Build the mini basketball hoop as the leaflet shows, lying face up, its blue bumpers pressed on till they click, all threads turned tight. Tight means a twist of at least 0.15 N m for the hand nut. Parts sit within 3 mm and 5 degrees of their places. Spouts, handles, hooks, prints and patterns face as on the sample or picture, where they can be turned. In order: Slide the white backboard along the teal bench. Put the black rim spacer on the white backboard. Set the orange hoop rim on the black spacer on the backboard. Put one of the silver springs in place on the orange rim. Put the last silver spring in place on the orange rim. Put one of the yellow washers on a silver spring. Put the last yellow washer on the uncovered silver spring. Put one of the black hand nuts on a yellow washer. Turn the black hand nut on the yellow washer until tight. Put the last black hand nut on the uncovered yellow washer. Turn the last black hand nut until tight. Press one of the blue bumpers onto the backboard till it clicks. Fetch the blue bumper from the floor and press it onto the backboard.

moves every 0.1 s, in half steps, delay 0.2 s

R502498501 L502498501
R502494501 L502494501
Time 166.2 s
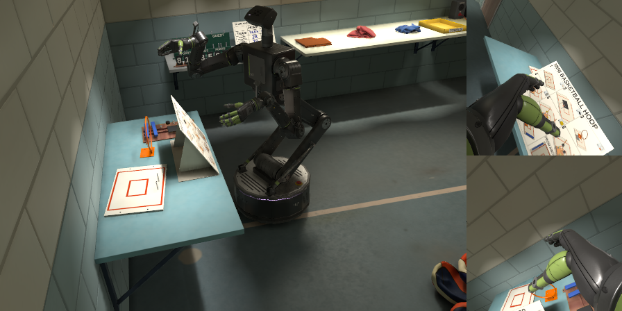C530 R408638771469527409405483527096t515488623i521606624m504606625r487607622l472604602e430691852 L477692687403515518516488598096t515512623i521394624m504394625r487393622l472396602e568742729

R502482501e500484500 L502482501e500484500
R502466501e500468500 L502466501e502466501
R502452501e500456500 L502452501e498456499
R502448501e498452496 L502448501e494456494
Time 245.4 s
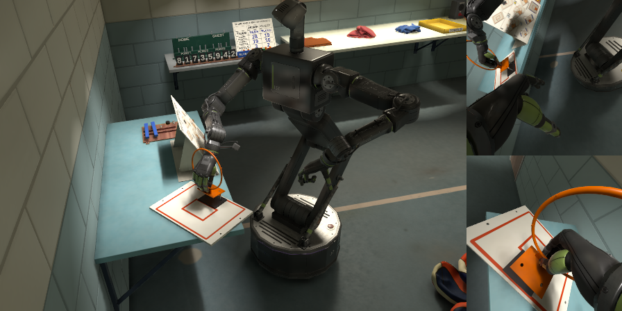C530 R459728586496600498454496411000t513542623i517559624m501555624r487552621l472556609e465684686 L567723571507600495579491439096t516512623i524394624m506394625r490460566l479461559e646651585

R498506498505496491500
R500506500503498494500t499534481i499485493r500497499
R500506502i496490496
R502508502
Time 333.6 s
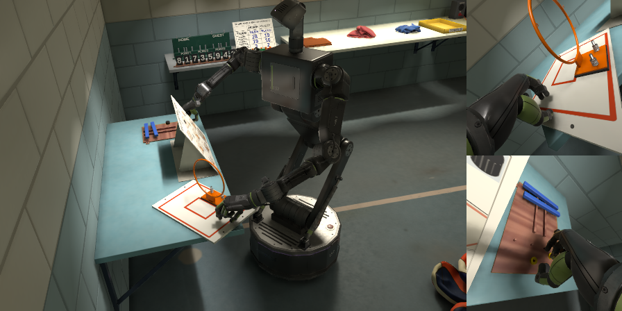C530 R422739769501599512401499515017t517525607i517569608m506544574r490540566l479539560e504658798 L478744554460591504591541491029t515475624i524431625m506430625r490460566l478461559e579698590

R502530498
R503528496
R503522496 Lt502513502
R502520498
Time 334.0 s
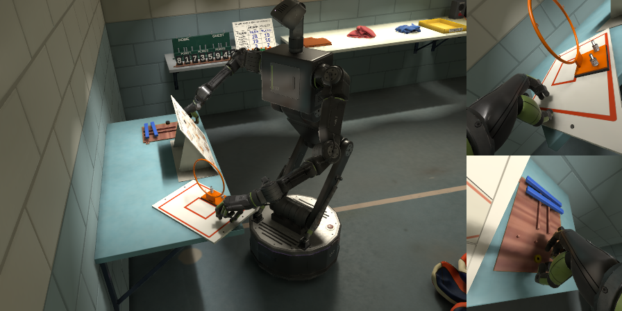C530 R423745769501599512401500515017t517525607i517569608m506544574r490540566l479539560e503661797 L478744554460591504591541491030t515475624i524431625m506430625r490460566l478461559e579698590

R500518498
R500516498
R500510498
hold
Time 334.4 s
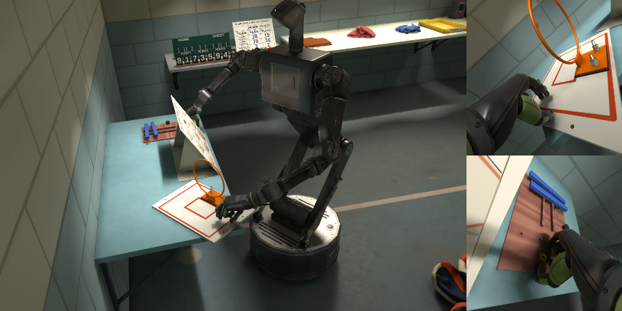C530 R423749769501599512401500515017t517525607i517569608m506544574r490540566l479539560e502663797 L478744554459591504591541491029t515475624i524431625m506430625r490460566l478461559e579698590

hold
Rt501505500i500496501
hold
hold
Ri500496501
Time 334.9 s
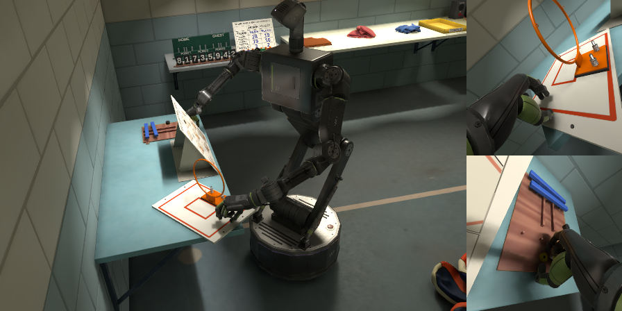C530 R423750769501599512401499515014t517526607i517567607m506544574r490540566l479539560e502663797 L478744554459591504591541491029t515475624i524431625m506430625r490460566l478461559e579698590

Rt500502500i500496501
Ri500496501
Rt500503500i500496501
Rt500503500i500496501
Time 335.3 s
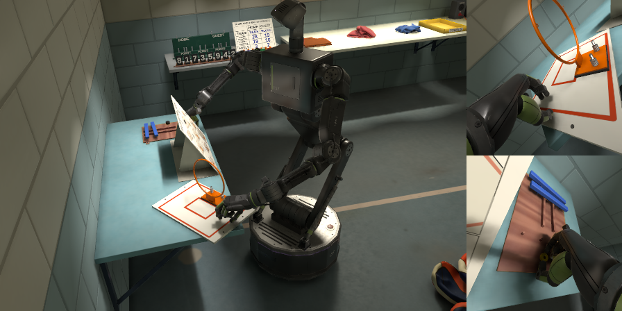C530 R422750769501599512401499515009t517530606i518563607m506544574r490540566l479539560e502663797 L478744554459591504591541491029t515475624i524431625m506430625r490460566l478461559e579698590

Rt500499499i500499500
Rt501501499i501498499m500500498r500500498l500500498
Rt501502498i501497498m500500497r500500497
Rt501504499m500500497l501500497 Lt501514501
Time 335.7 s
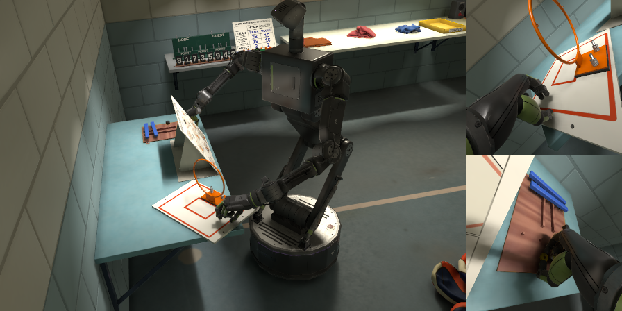C530 R422750769501599512401499515007t517530606i518562607m506544574r490540566l479539560e502663797 L478744554459591504591541491029t515475624i524431625m506430625r490460566l478461559e579698590

Ri500497500m500500497r500500497
Rm500500497r500500497l501501498
Rm500500497l500500498
Rm500500497r500500497l500500498
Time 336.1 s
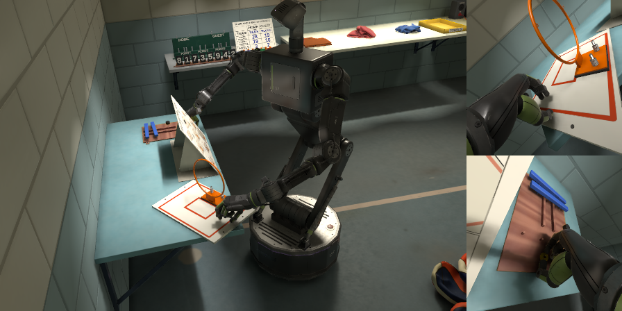C530 R423750769501599512401499515006t518532606i518561606m506544571r490540563l479539557e502663797 L478744554459591504591541491029t515475624i524431625m506430625r490460566l478461559e579698590

hold
Rm500500497r500501498l500501498
R502496500
R502486500
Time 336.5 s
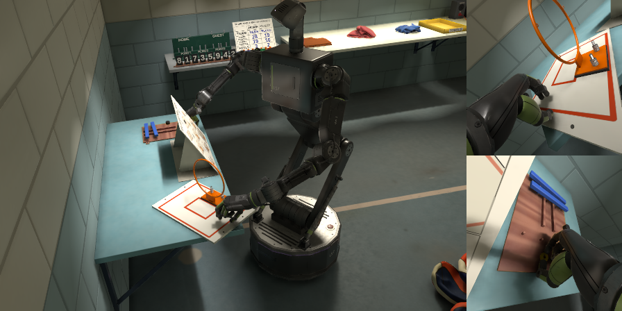C530 R423750769501599512401499515006t518532606i518561607m506544567r490540560l479540555e502663797 L478744554459591504591541491030t515475624i524431625m506430625r490460566l478461559e579698590

R500472500500500500500t500503499i501496499m500501499r500501499l500501498
R499460496
R499452496500502502500 Lt502513501
R497444493t500504498i500496498r499501499e513484506
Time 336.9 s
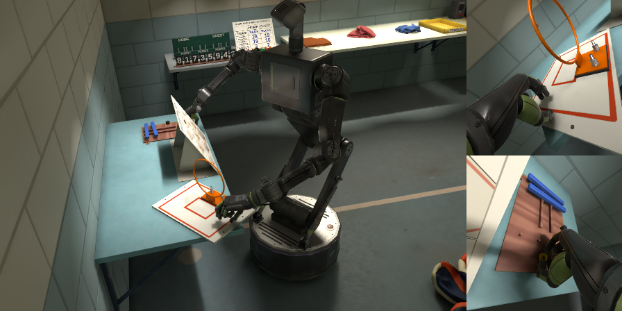C530 R423745769501599512401499515006t518532606i518561608m506544565r490541558l478541552e503660798 L478744554459591504591541491030t515476624i524431625m506430625r490460566l478461559e579698590

R491432484499502506500
R484418475500504512500
R482406466500504514500 Lt502513501
R478400462497504516500e502496500
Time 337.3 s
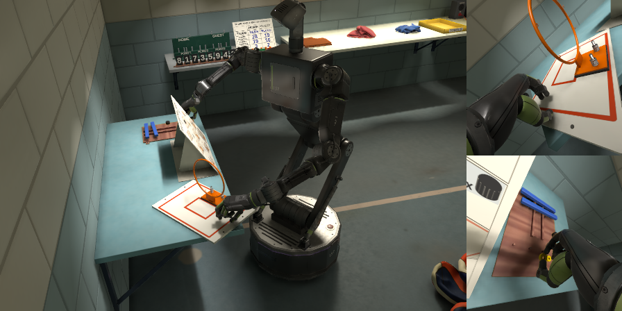C530 R421731767496599511402494517006t518532607i518561608m506545565r490542557l478542552e506657799 L478744554459591504591541491030t515475624i524431625m506430625r490460566l478461559e579698590

R477400459498504514500e492498499
R477400457498506514500e482500497
R476402453496504513500 Lt502512502
R477406449496504511500
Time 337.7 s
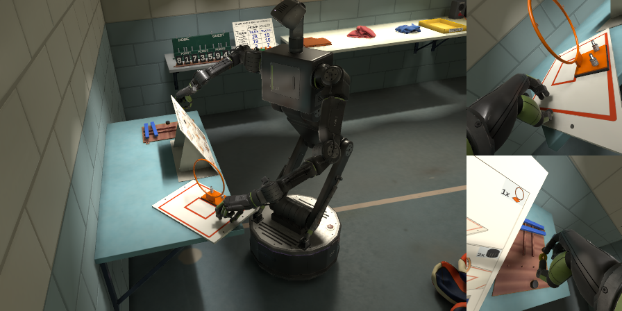C530 R416709758486599510403484521006t518532607i518561608m506545565r490542557l478542552e504656799 L478744554459591504591541491030t515475623i524431625m506430625r490460566l478461559e578698590

R479408446496502509500
R480408442494502509500e446494484
R481412436494500509500e439496479
R484416430495500507500e431490476
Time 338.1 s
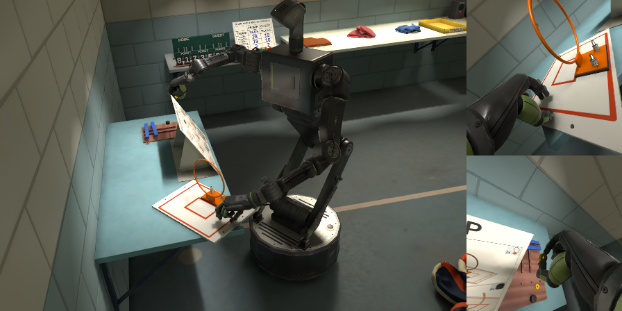C530 R411689747478597506405477523006t518532607i518561608m506545565r490542557l478542552e495654797 L478744554459591504591541491029t515475624i524431625m506430625r490460566l478461559e579698590

R491424423493498505500e430484471
R496434422493498503500e431482467
R497452435495498503500
R501468447496498501500
